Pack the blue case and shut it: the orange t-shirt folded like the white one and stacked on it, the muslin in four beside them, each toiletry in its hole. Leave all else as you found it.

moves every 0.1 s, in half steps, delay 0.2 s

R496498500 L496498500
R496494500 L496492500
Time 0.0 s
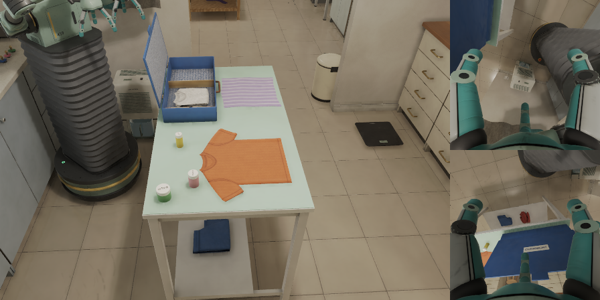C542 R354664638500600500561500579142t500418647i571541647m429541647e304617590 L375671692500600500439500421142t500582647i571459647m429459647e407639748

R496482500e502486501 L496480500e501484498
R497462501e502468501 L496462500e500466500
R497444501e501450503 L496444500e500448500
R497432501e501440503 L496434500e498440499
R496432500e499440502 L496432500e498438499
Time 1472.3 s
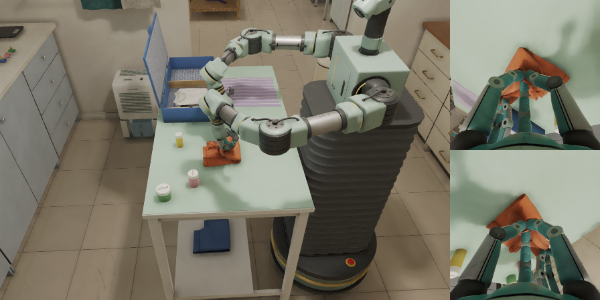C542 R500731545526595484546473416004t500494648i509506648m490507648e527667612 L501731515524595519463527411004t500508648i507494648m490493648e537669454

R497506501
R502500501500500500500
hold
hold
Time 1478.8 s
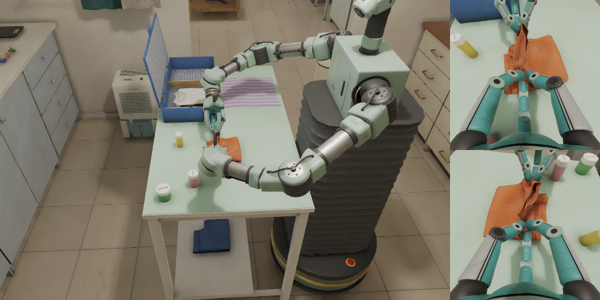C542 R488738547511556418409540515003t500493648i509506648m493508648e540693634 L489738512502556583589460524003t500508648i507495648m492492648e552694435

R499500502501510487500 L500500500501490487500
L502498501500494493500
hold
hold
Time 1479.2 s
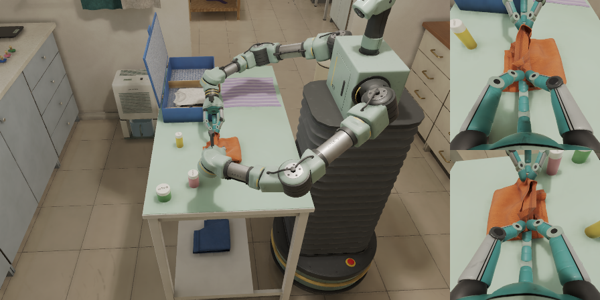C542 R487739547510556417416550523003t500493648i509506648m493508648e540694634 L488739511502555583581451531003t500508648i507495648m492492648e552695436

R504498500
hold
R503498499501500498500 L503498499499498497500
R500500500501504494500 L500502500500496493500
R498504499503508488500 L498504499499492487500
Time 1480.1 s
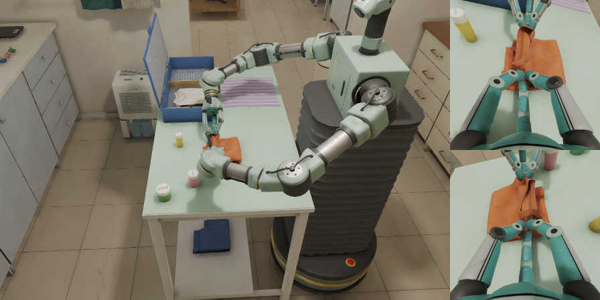C542 R486740547511556418422556528003t500493648i509506648m493509648e539694633 L487740511501556583575444536003t500508648i507495648m492492648e552695436

R497512498508516476500 L496512500496482476500
R496510500507516478500 L494510501497484479500
R497508498504514482500 L494508501497488482500
R498504499504510486500 L497504501500490486500
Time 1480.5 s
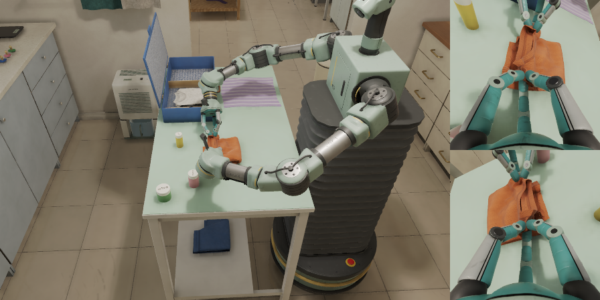C542 R485742547511558419433564537003t500493648i509505648m493509648e539695631 L486742511501558582563436544003t500508648i508495648m492492648e551696438

hold
hold
R503498499500502500500 L503498499
hold
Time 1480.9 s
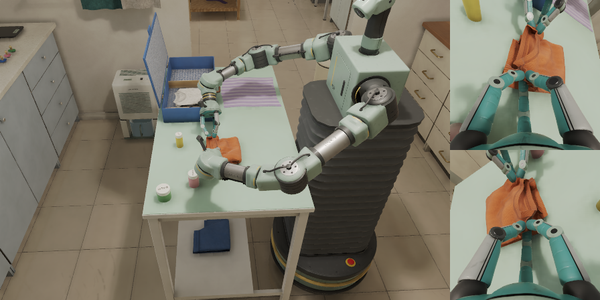C542 R485743546511559420440568542003t500493648i509505648m493509648e538695630 L485743512502558581555432548003t500508648i508495648m492492648e550696440

hold
hold
hold
hold
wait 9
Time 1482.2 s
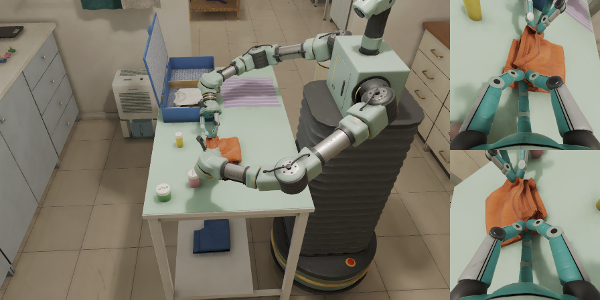C542 R485743546510559420440568542003t500493648i509505648m493509648e538695630 L485744511502558581555432548003t500508648i508495648m492492648e550696440

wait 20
Rt500509495i489493493m509490493 Lt500492496i491506494m509508494
Rt500498497i498499496m500496496 Lt500502498i500501497m500503497
Rt500486498i509505498m489502498 Lt500513499i510495499m490498499
Rt500483499i512507499m486504499 Lt500516499i514492499m486495499
Rt500484500i512508501m486506500 Lt500514500i513492501m487494500
Rt500493500i507504501m493504501 Lt500506500i507496501m493496501
hold
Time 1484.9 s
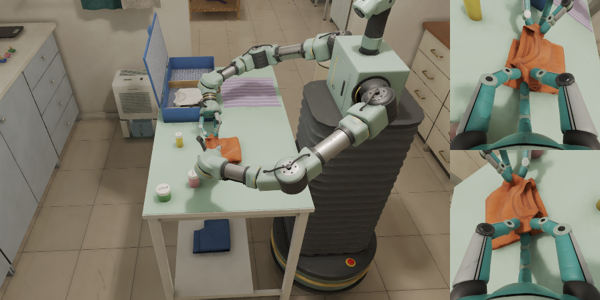C542 R485744546510559420440568542025t500479646i517510646m483510646e538695630 L485744511502558581555432548025t500522647i517490646m483490646e550696440

Lm499500500
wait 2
R502496501
hold
L501498498
R502498501
hold
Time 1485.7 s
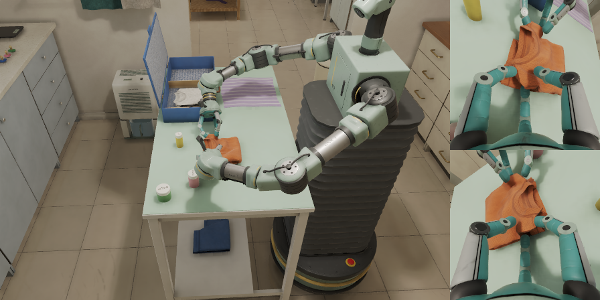C542 R484743547510559420440568542035t500475646i522512646m478513647e538695630 L485744511502558581555432548034t500526647i521488647m478488646e550696440

hold
hold
R502496501
L502496501
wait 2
L503496499
hold
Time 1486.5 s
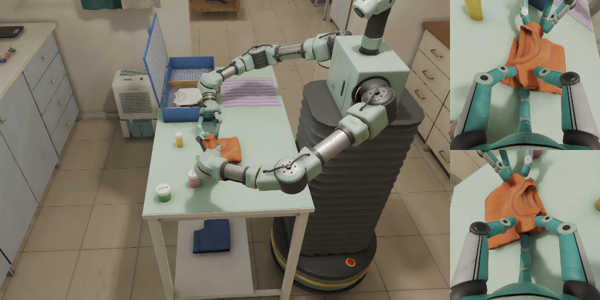C542 R484744547510559420440568542035t500475646i522512646m478513647e538695630 L485744511502558581555431548034t500526647i521488647m478488646e550696440

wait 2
L503498499
R503498502
R502496504 L502496497
R503496507 L503494495497500501500
R504494509 L505492492
R504492512 L505492492
R504490512502500501500 L506492490
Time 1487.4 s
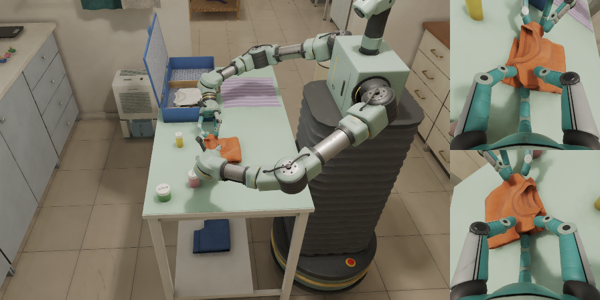C542 R484743547510559420440568542035t500475646i522512646m478513647e538695630 L485744511502558581555432548034t500526647i521488647m478488646e550696440

R504490512 L506492490499500502500
R503490511 L505490489
R503490511501498503500 L504490490498502503500
R504488509501496506500 L504488493497504505500
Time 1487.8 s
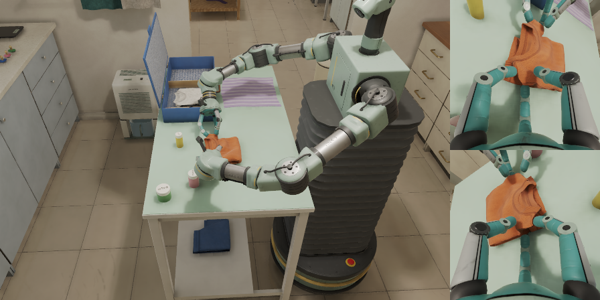C542 R484743549510559420440568542035t500475646i522512646m478513647e539694631 L485743509501559581555432549034t500526647i521488647m478488646e551695438

R503488507504494509500 L504488493496506507500
R504486505506490513500 L505486496493510512500
R503484502508486517500 L505484496490514515500
R503486502508486514500 L504486498492512514500
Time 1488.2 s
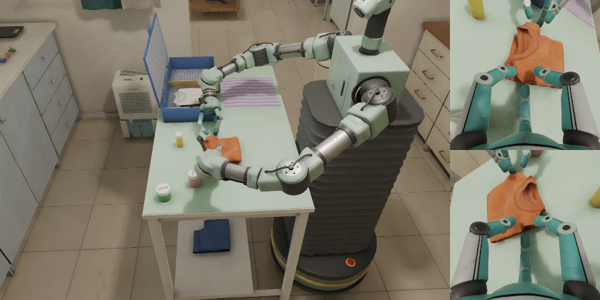C542 R484741551510560421438566542035t500475646i522512646m478513647e539693633 L485741507501560580558434549034t500526647i521488647m478488646e551694437

R503492502504492509500 L503490499495508508500
hold
hold
R503496499
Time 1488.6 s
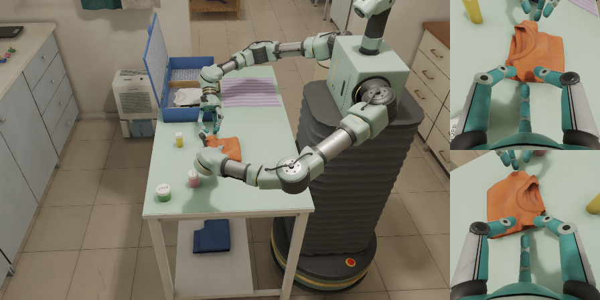C542 R484740551510564424430559540035t500475646i522512646m478513647e538691633 L486740507502564577565441548034t500525647i521488647m478488646e551692437

R503496499
hold
hold
R503496499
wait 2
R504490500504492509500t500491500i508505500m492504500 L503492499496508510500t500508500i508496500m493496500
R504484500507486516500t500490500i509505500m491505500 L504484498492514516500t500510500i509495500m491495500
R503476502510478522500 L504476498488522523500
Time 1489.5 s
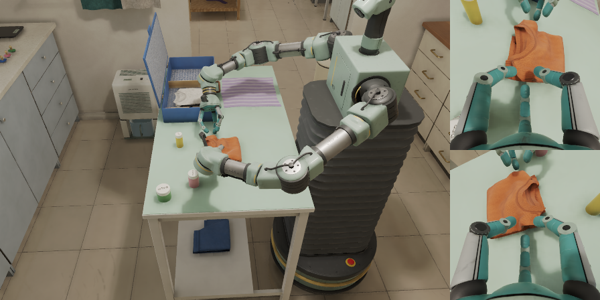C542 R484740551510564424430559540035t500475646i522512646m478513647e538691633 L486740507502564577566441547034t500525647i521488647m478488646e550692437

R503474502510476525500 L504474498487524525500
R503474502511476528500 L503474499486524527500
R504474500511476528500 L503474499486524527500
R502476501513474529500 L504476498486526527500
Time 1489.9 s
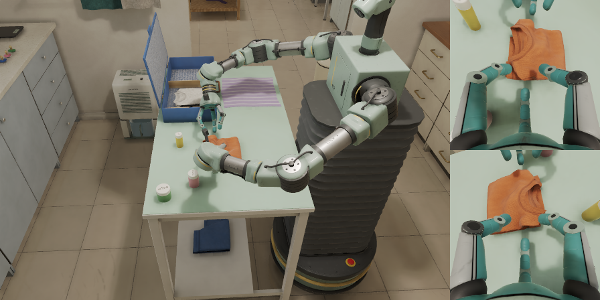C542 R485737551511568427420549535054t500465646i530517647m470518647e537689633 L486737506502568573576451543054t500535647i530483647m470483646e550690436

R503478499513474529500 L504478500485526528500
R503482499511474531500 L504482500485526528500
R504486500511472531500 L504486500485528528500
R503490499511468528500 L503490499484532525500
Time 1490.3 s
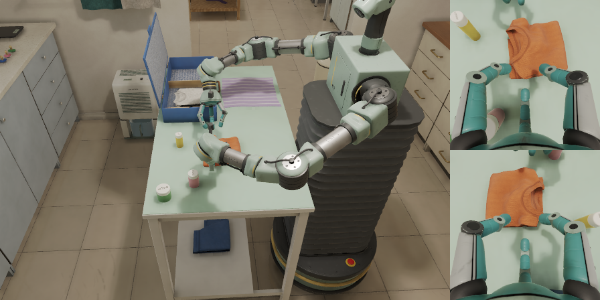C542 R485734551509574434409534525055t500465646i531517647m469518647e536685633 L486734506501574567588467535055t500535647i530483647m469483646e549686436

R503492499510464525500 L502492501485536524500
R502494497511460524500 L501494503486540522500
R502496497512458522500 L501496503487540520500
R500496496512458522500 L501496503486542519500
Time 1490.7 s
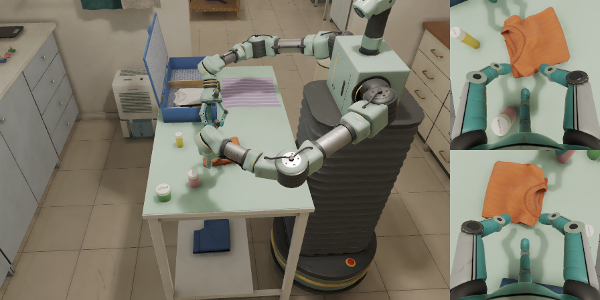C542 R485732552507580440402517511055t500465646i531517647m469518647e535683632 L486733506501580561596483521055t500535647i530483647m469483646e548685437

R500496496511458521500 L501496506486542519500
R501496494511460521500 L501496506486542519500
R502496497511460521500 L501496506486540519500
R501496494511460521500 L501496506486540519500
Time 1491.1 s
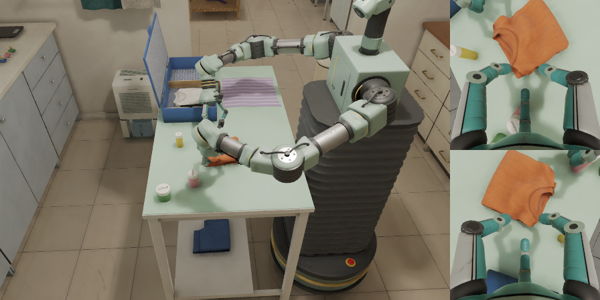C542 R485732551511584447401505488055t500465646i531517647m469518647e533682627 L486733506505584554600495499055t500535647i530483647m469483646e545683441

R501498494511460521500 L500498504486540519500
R503498492511460521500 L501498506488540519500
R503498492511462521500 L500498507488538519500
R503496492510462518500 L499498506488538519500
